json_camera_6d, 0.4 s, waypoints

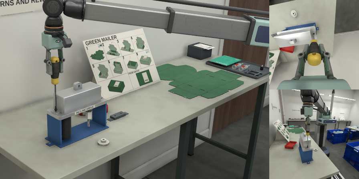R -284 -72 1488, -5 93 37, -76 20 -62, 31. Camera 1581, 5 -93 -38
{"arm": {"position": [-0.284, -0.072, 1.488], "rotation": [0.649, 0.313, -0.694, -0.759, 0.204, -0.618], "gripper": 0.031}}

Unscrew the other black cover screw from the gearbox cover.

{"arm": {"position": [-0.283, -0.069, 1.490], "rotation": [0.971, -0.041, 0.237, 0.235, 0.378, -0.896], "gripper": 0.027}}
